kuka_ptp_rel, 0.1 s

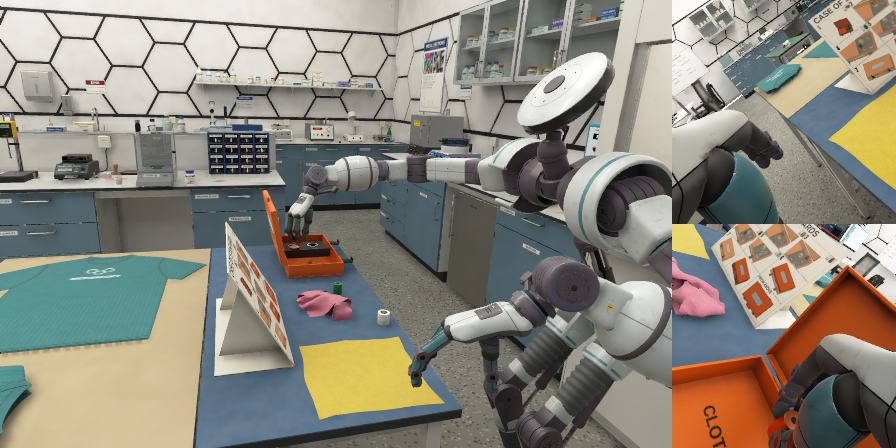R joints 99 72 -75 77 111 -58 -47, 764 -553 919, 1 1 -100, 72 69 1, 13, tips 21 41 152, 31 74 154, 6 76 154. L joints 16 61 23 129 58 -68 18, 590 442 970, 18 -3 -98, -97 14 -18, 119, tips 22 14 152, 30 -130 154, 6 -130 154. Torso joints 424. Base. Camera 931 1057 1445, -18 -94 -28, -98 18 3

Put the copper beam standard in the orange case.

R: PTP_REL {A1 0.88, A2 -0.41, A3 -0.70, A4 -3.59, A5 1.66, A6 -1.39, A7 -3.20}
R: GRIP(0.0)
